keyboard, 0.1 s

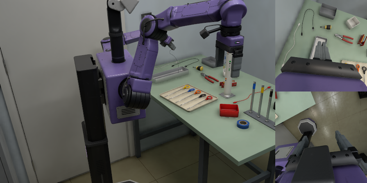R 291 405 957, 0 100 0, 26 0 -97, 94. L 214 666 2000, 56 74 38, 56 0 -83, 2. Base. Camera 882, -3 45 89, 100 6 0

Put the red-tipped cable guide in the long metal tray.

L> a11 f16 s6 x2
